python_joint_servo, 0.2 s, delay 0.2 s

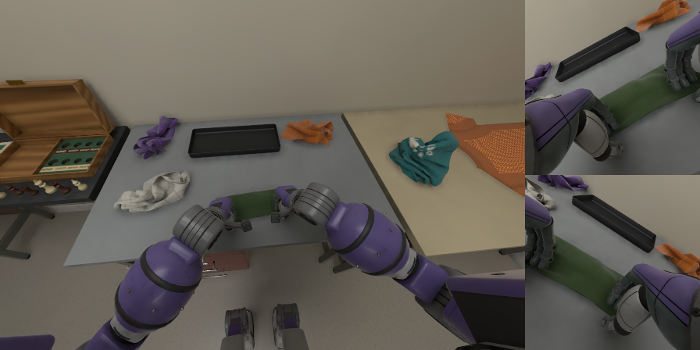R joints 28 33 -41 127 12 -82 49, 361 -81 818, -14 10 -99, 99 11 -12, 20, tips 15 29 124, 21 65 125, 4 63 125, -13 65 122. L joints 17 20 -35 130 -4 -88 48, 340 69 818, -11 -14 -98, -99 -10 12, 20, tips 15 -29 124, 21 -64 125, 4 -64 125, -13 -65 122. Torso joints 465. Base. Head -5 55. Camera 142 -6 1342, 57 -5 -82, -9 -100 0
right.servo_j([0.495, 0.576, -0.724, 2.216, 0.212, -1.423, 0.850])
right.gripper.move(0.020)
right.move_thumb(0.015, 0.029, 0.124)
right.move_index(0.021, 0.065, 0.125)
right.move_middle(0.004, 0.063, 0.125)
right.move_ring(-0.013, 0.065, 0.122)
left.servo_j([0.292, 0.346, -0.604, 2.270, -0.066, -1.544, 0.839])
left.gripper.move(0.020)
left.move_thumb(0.015, -0.029, 0.124)
left.move_index(0.021, -0.064, 0.125)
left.move_middle(0.004, -0.064, 0.125)
left.move_ring(-0.013, -0.065, 0.122)
torso.move(0.465)
base.move(0.000, 0.000, 0.000)
head.move(-0.086, 0.958)

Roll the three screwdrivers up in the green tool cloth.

right.servo_j([0.457, 0.594, -0.727, 2.254, 0.192, -1.425, 0.864])
right.gripper.move(0.021)
right.move_middle(0.004, 0.066, 0.126)
left.servo_j([0.255, 0.353, -0.618, 2.299, -0.094, -1.543, 0.851])
left.gripper.move(0.021)
left.move_middle(0.004, -0.064, 0.126)
left.move_ring(-0.013, -0.065, 0.121)
